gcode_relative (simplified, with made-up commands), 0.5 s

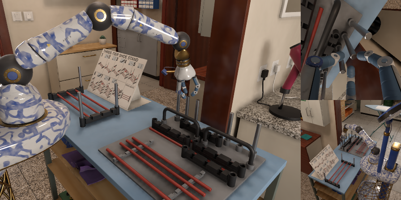R 686 -238 978, 28 0 -96, 96 1 28, 30, tips 0 -23 147, 20 12 147, -20 12 146. Base. Camera -102 -852 1366, 62 68 -40, 74 -67 2

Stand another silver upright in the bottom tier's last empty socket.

G91 G1 X8.5 Y1.5 Z-27.6 A0.0 B-0.7 C-0.2 S29.5
